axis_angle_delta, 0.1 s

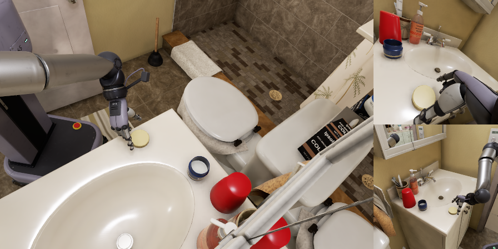R 510 -182 38, 44 0 -90, 0 -100 0, 61, tips 13 -11 103, 13 89 104, 5 37 63, -9 34 55. Camera 613 -524 659, 6 54 -84, 98 13 15

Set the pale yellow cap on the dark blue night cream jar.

position: 0.2 0.0 -0.4; gripper: 5.5; thumb: 0.0 0.4 0.1; index: 0.0 -0.4 0.1; middle: 0.0 0.0 0.0; ring: 0.0 0.0 0.0
